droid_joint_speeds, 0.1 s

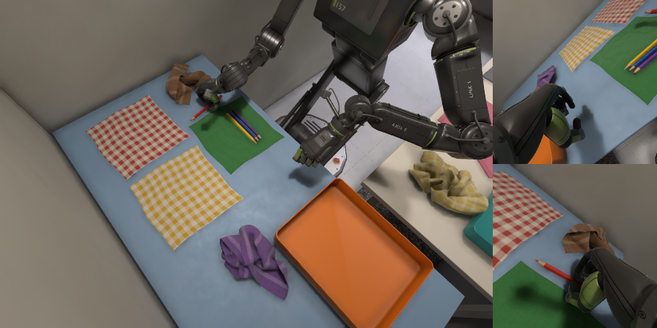R joints 24 3 -22 86 -27 -107 95, 508 -219 15, 13 2 -99, 14 -99 0, 9, tips 17 30 106, 18 64 108, 6 43 74, -10 40 66, -21 39 60. L joints 37 56 -59 127 29 -72 58, 418 195 81, 0 0 -100, -99 14 0, 12, tips 18 -28 107, 18 -66 108, 6 -44 74, -10 -40 66, -22 -40 59. Torso joints 440. Base. Camera 869 363 830, -34 -32 -88, -76 65 5

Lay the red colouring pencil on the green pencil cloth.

[-0.01, 0.00, 0.00, -0.02, 0.00, 0.03, 0.01, 0.91, 0.000, 0.000, 0.000, 0.000, 0.000, 0.000, 0.000, 0.000, 0.000, 0.000, 0.000, 0.000, 0.000, 0.000, 0.000, 0.00, 0.00, 0.00, 0.00, 0.00, 0.00, 0.00, 0.87, 0.000, 0.000, 0.000, 0.000, 0.000, 0.000, 0.000, 0.000, 0.000, 0.000, 0.000, 0.000, 0.000, 0.000, 0.000, 0.000, 0.000, 0.000, 0.00]
